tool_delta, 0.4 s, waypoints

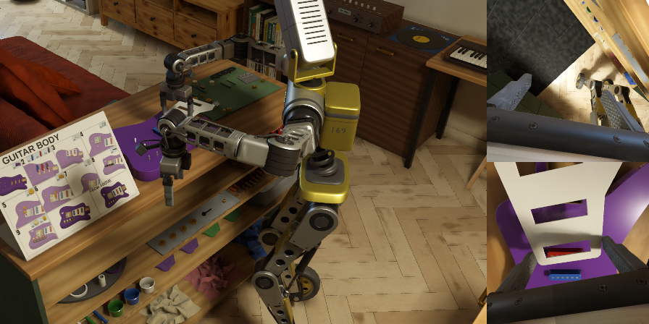R -205 1089 1793, 2 100 0, 89 -1 -45, 104. L -148 954 1177, 0 100 0, 13 0 99, 110. Base. Camera 1189, 3 59 81, 100 -4 0

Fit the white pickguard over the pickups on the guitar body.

R429478515501500518496 L500500500500500500500 B500500500
